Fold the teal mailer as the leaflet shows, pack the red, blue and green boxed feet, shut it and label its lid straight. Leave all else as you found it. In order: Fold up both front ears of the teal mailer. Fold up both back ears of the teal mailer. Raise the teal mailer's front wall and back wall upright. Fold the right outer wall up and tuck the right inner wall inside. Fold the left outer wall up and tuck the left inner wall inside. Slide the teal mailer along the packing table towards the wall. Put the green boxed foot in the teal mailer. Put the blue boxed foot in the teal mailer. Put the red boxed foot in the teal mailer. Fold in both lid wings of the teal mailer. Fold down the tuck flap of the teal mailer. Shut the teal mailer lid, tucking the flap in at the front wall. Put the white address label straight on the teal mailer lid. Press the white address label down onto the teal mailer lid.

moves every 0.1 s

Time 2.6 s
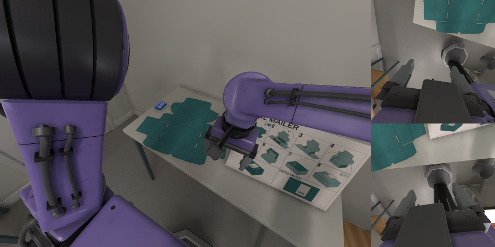C547 R526595305500600500587500451094e572515239 L426569353500600500587500451094e473512284 E530547

R500485500e500481503 L501485500e502480501
L501492500
hold
hold
hold
E496502
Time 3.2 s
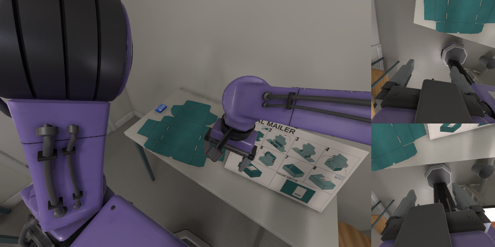C547 R526597305500600500587500451094e572515240 L426571353500600500587500451094e474512284 E530547

E476511
E445525
E415538
E398546
E402544
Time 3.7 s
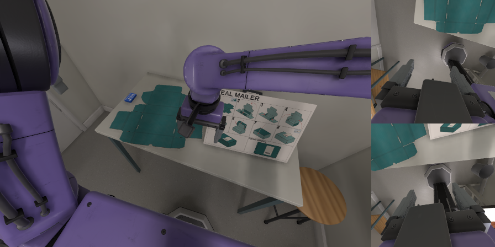C553 R508595311500600500596500473094e568513258 L400569334500600500596500472094e462510278 E516553

E426533
hold
hold
hold
hold
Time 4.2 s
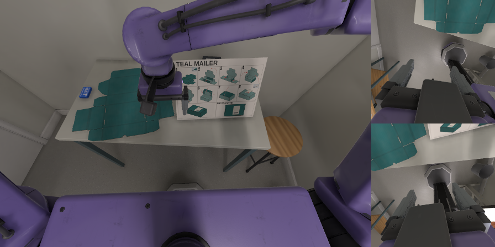C561 R484593312500600500600500504094e557511280 L374567301500600500600500504094e451508267 E498561

hold
hold
hold
R506506503500499500494
R514514506500497500479
R528527512500495500500
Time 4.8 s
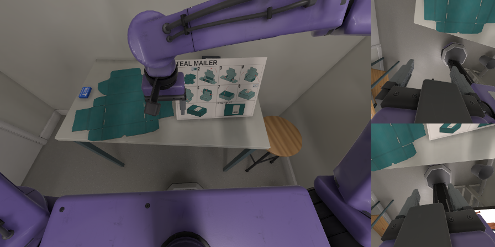C561 R486595313500600500600500506073e558512281 L374567300500600500600500504094e451508267 E498561

R540539517500493500483
R550548521500491500500e533515519
R556553522500490500483e536519521
R558556523500489500500e537522521
R558557523500489500483e536525520
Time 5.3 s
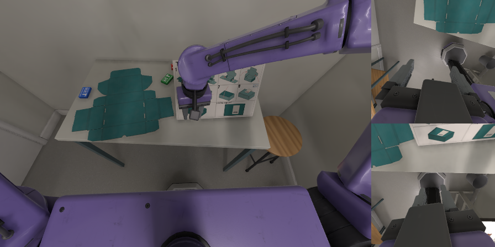C561 R506615322500600500598500518026e570517288 L374567300500600500600500504094e450508266 E498561

R558557523500489500500e534527519
R558556523500490500486e534529518
R557555523500490499500e532530516
R554552522501490499495
R544543518501492499500
